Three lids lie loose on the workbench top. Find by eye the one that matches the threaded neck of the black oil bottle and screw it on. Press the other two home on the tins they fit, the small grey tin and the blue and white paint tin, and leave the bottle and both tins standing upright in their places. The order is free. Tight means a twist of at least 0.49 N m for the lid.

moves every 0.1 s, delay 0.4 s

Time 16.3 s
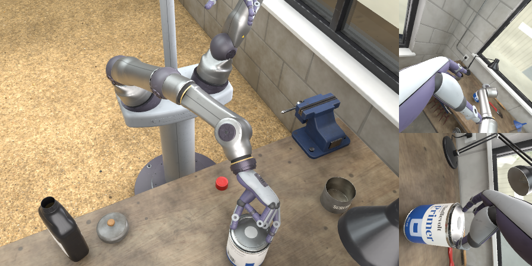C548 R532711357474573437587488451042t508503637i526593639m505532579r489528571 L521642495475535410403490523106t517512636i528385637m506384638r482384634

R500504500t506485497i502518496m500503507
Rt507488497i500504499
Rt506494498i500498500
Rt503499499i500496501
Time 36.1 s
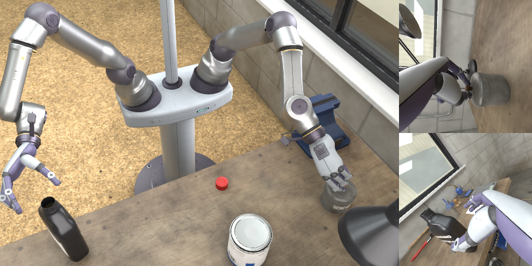C548 R392709382567531432429500430096t516495637i528607638m505608638r483608634 L599721397568571483507517598000t514462636i524434637m506468579r489473570

Lt500501500i500498500
Lt500501500i500497500
L499502500501500500500t501506499i501493500m500500503r500500503
Lt502512500i501488501m500498506r500499510
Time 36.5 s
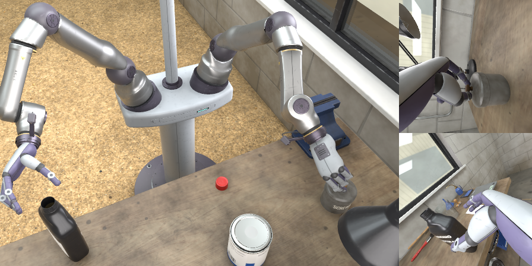C548 R392709382567531432429500430096t516495637i528607638m505608638r483608634 L599721397568572484507516598000t514464637i524432637m505468579r489473570

Lt502509500i501486501m500498513r500499510
Li501492501m500498513r500498510
Li500501500m500498511r500498508
Li500505500m500498507r500498506
Lt501500500r500499504
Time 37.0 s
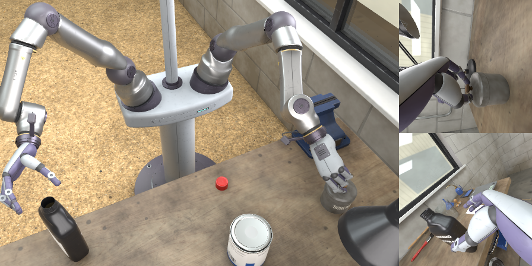C548 R392709382567531432429500430096t516495637i528607638m505608638r483608634 L599721397568572484507515599007t515470636i525426637m506467582r489472574

hold
hold
L500493500t501497500i500503500
L500485501t501494499i500506499m500501496r500501496
